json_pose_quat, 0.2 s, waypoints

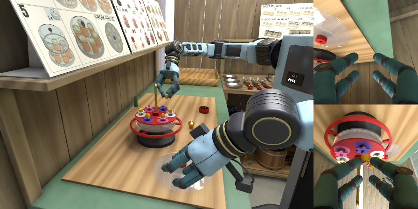R 516 -266 183, 34 58 -74, -86 51 1, 12, tips 18 -14 131, 19 15 131, -19 13 130, -19 -13 130. L 609 151 146, 43 -52 -74, 77 64 0, 24, tips 18 20 131, 19 -20 131, -19 -20 131, -19 21 131. Base. Camera 731 470 427, -22 -91 -36, -97 23 -1
{"right": {"position": [0.516, -0.266, 0.183], "rotation": [0.309, -0.461, 0.812, 0.180], "gripper": 0.012, "thumb": [0.018, -0.014, 0.131], "index": [0.019, 0.015, 0.131], "middle": [-0.019, 0.013, 0.130], "ring": [-0.019, -0.013, 0.130]}, "left": {"position": [0.609, 0.151, 0.146], "rotation": [0.327, 0.396, 0.844, -0.154], "gripper": 0.024, "thumb": [0.018, 0.020, 0.131], "index": [0.019, -0.020, 0.131], "middle": [-0.019, -0.020, 0.131], "ring": [-0.019, 0.021, 0.131]}, "base": [0.000, 0.000, 0.000]}

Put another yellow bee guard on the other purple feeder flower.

{"right": {"position": [0.535, -0.245, 0.170], "rotation": [0.317, -0.440, 0.823, 0.171], "gripper": 0.000, "thumb": [0.018, -0.010, 0.130], "index": [0.019, 0.009, 0.130], "middle": [-0.019, 0.010, 0.130], "ring": [-0.019, -0.010, 0.130]}}
